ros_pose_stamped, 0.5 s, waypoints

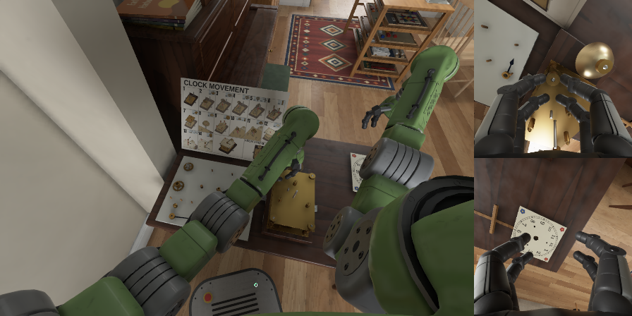R 462 -594 204, 0 0 -100, 100 0 0, 69, tips 18 -43 146, 18 43 147, -18 43 147, -18 -43 147. L 430 -252 115, 0 0 -100, 7 -100 0, 20, tips 19 18 147, 18 -19 147, -18 -13 146, -18 12 145. Base. Camera 104 -19 746, 55 -12 -82, -21 -98 0
right_pose: {position: {x: 0.4615, y: -0.5937, z: 0.2042}, orientation: {x: -0.707, y: -0.707, z: -0.001, w: 0.001}}
right_gripper: {position: 0.0694}
right_thumb: {thumb_x: 0.0180, thumb_y: -0.0426, thumb_z: 0.1463}
right_index: {index_x: 0.0184, index_y: 0.0428, index_z: 0.1466}
right_middle: {middle_x: -0.0184, middle_y: 0.0430, middle_z: 0.1467}
right_ring: {ring_x: -0.0184, ring_y: -0.0432, ring_z: 0.1469}
left_pose: {position: {x: 0.4298, y: -0.2525, z: 0.1152}, orientation: {x: -0.999, y: -0.033, z: 0.000, w: 0.001}}
left_gripper: {position: 0.0201}
left_thumb: {thumb_x: 0.0186, thumb_y: 0.0176, thumb_z: 0.1467}
left_index: {index_x: 0.0184, index_y: -0.0185, index_z: 0.1467}
left_middle: {middle_x: -0.0184, middle_y: -0.0129, middle_z: 0.1457}
left_ring: {ring_x: -0.0184, ring_y: 0.0124, ring_z: 0.1453}
base: {forward: 0.0000, left: 0.0000, turn_left: 0.000}

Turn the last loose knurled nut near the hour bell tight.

right_pose: {position: {x: 0.4613, y: -0.5941, z: 0.2041}, orientation: {x: -0.707, y: -0.707, z: 0.000, w: 0.000}}
right_gripper: {position: 0.0687}
right_thumb: {thumb_x: 0.0180, thumb_y: -0.0426, thumb_z: 0.1464}
right_index: {index_x: 0.0184, index_y: 0.0430, index_z: 0.1466}
right_middle: {middle_x: -0.0184, middle_y: 0.0430, middle_z: 0.1468}
right_ring: {ring_x: -0.0184, ring_y: -0.0437, ring_z: 0.1468}
left_pose: {position: {x: 0.4366, y: -0.2648, z: 0.1155}, orientation: {x: -0.902, y: -0.432, z: -0.002, w: 0.002}}
left_gripper: {position: 0.0278}
left_thumb: {thumb_x: 0.0186, thumb_y: 0.0222, thumb_z: 0.1467}
left_index: {index_x: 0.0184, index_y: -0.0215, index_z: 0.1467}
left_middle: {middle_x: -0.0184, middle_y: -0.0212, middle_z: 0.1467}
left_ring: {ring_x: -0.0184, ring_y: 0.0214, ring_z: 0.1467}
base: {forward: 0.0000, left: -0.0004, turn_left: 0.000}
